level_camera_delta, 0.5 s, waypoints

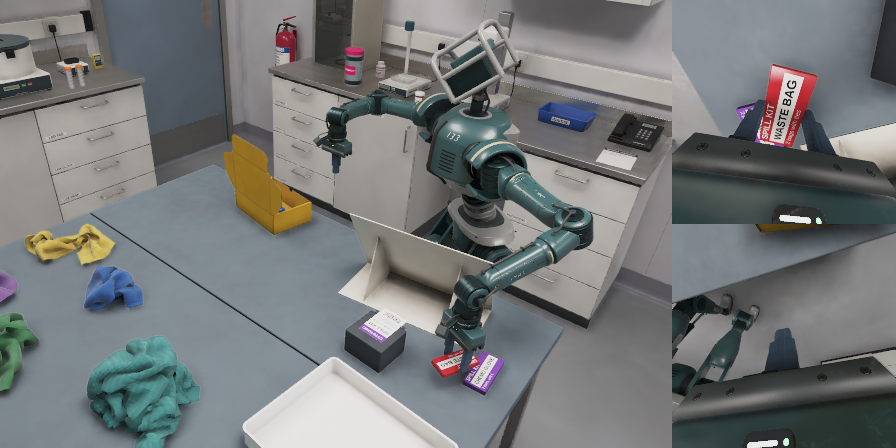R 38 868 1793, 1 100 1, -75 0 66, 0. L 341 961 940, -1 100 -3, -44 2 90, 52. Base. Camera 1028, 2 53 85, 100 -4 0

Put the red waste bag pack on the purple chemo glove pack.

R500500500500500500501 L525500527503474501497 B500500500
